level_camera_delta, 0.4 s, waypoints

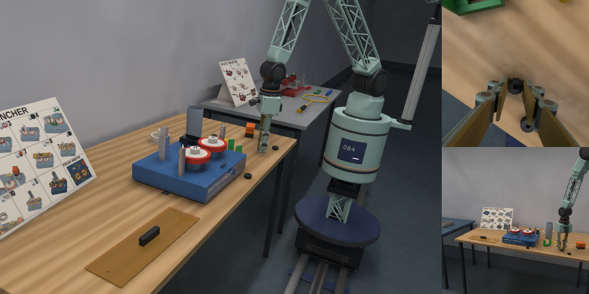R 240 550 1491, 0 100 0, -7 0 100, 28. Base. Camera 570, 3 36 93, 100 -9 0

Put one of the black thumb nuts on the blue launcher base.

R440400418501492499472 B500500500
